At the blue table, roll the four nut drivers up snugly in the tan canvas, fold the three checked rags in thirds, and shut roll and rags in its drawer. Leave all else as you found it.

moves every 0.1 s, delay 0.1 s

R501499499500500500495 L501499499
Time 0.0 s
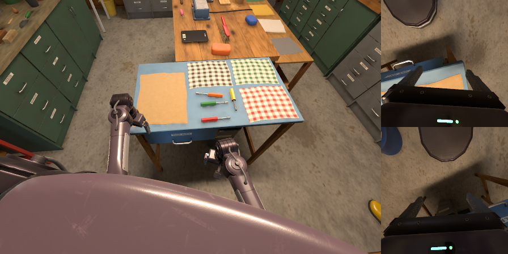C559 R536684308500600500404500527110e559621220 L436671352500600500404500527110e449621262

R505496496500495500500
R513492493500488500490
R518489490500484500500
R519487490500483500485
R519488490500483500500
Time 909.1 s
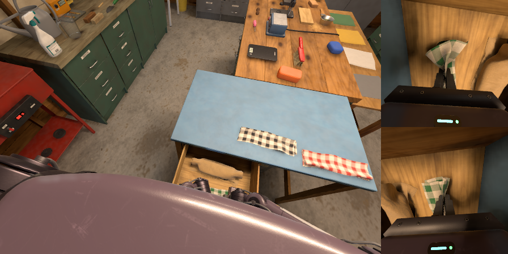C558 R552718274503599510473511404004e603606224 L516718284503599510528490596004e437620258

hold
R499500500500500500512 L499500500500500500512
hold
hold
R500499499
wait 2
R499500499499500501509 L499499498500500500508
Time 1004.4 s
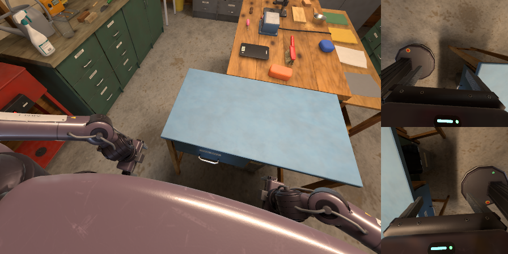C558 R575667275506597525473526407110e627573208 L449660307503599513526486595110e382552287

hold
hold
hold
hold
hold
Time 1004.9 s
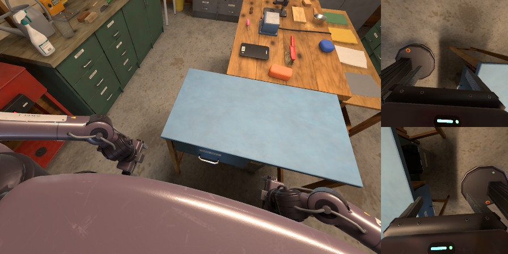C558 R575667275506597525473526407110e627573208 L449660307503599513526486595110e382552286

hold
hold
hold
hold
hold
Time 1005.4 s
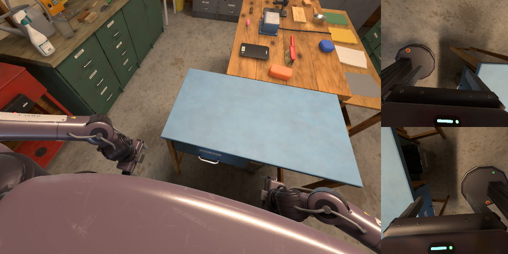C558 R575667275506597525473526407110e627573208 L449660307503599513526486595110e382552286

done
